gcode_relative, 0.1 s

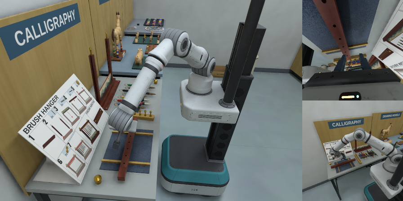R 447 401 85, 10 -64 -77, 99 0 12, 42. Base. Camera 285 1047 687, 6 -83 -56, -100 -8 2

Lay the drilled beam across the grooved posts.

G91 G1 X-6.4 Y10.3 Z-4.7 A0.4 B2.0 C-0.1 S41.6
